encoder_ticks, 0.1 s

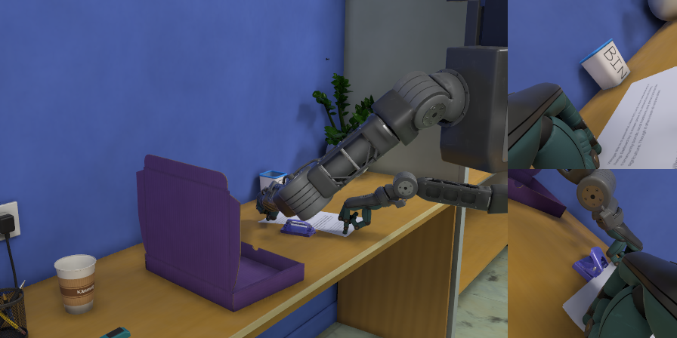R joints 9 10 -48 99 14 -40 -1, 442 114 762, 22 26 -94, 61 72 34, 0, tips 21 44 81, 17 51 125, 6 43 74, -10 40 66. L joints 28 42 -48 78 20 -15 33, 664 262 760, 42 -12 -90, -86 26 -44, 0, tips 21 -44 80, 16 -53 126, 6 -43 74, -10 -40 66. Torso joints 338. Base. Camera -901 1185 1374, 85 -47 -24, -49 -87 -1
2148,2163,1503,3173,2211,1589,2037,0,21,44,81,17,51,125,6,43,74,-10,40,66,2369,2521,1506,2938,2275,1880,2421,0,21,-44,80,16,-53,126,6,-43,74,-10,-40,66,338,0,0,2048

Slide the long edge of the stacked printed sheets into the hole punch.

2141,2155,1500,3172,2198,1586,2040,0,21,44,81,17,52,125,6,43,74,-10,40,66,2360,2532,1508,2945,2276,1884,2423,0,21,-44,80,15,-56,126,6,-43,74,-10,-41,66,338,0,0,2048
